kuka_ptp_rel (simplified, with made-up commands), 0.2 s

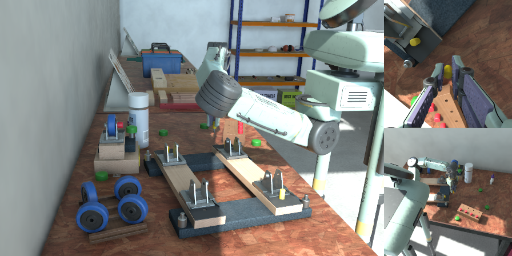R joints -21 111 67 121 -120 -98 20, 479 -259 129, 0 0 -100, 81 -58 0, 12. Torso joints 615. Base. Camera 746 978 513, -14 -94 -31, -99 14 3

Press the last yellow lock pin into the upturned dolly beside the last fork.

PTP_REL {A1 -2.21, A2 0.27, A3 -2.03, A4 0.12, A5 -1.37, A6 -1.26, A7 -0.57}
GRIP(0.3)
